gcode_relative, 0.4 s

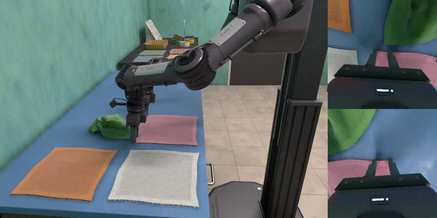R 542 -81 777, 11 0 -99, 1 -100 0, 34. L 547 122 776, 11 1 -99, 1 -100 0, 31. Base. Camera 306 969 1285, 12 -91 -41, -99 -11 -4

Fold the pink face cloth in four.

T1 G91 G1 X-0.2 Y0.6 Z-1.3 A-0.1 B0.1 C0.0 S31.1
T2 G91 G1 X-0.2 Y-0.2 Z-2.1 A0.0 B0.0 C0.0 S31.2
